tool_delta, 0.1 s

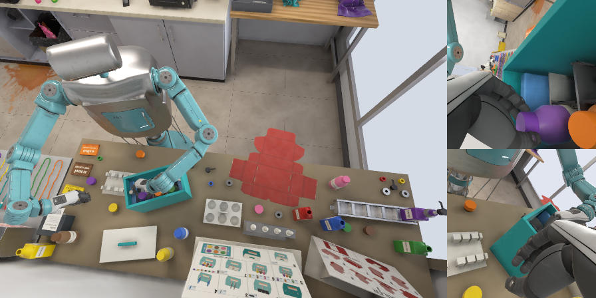R -647 943 137, 1 100 1, 86 -1 51, 16, tips 15 31 124, 21 62 125, 4 62 125. L -401 1010 174, -29 86 -43, 88 6 -47, 29, tips 16 -25 125, 22 -68 126, 4 -70 125. Base. Camera 1205, -1 93 38, 100 1 0

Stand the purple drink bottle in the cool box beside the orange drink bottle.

R500500500500500500501t500500499i500500500m500500500 L514502523500500500485t503473491i498517495m500509497 B500500500
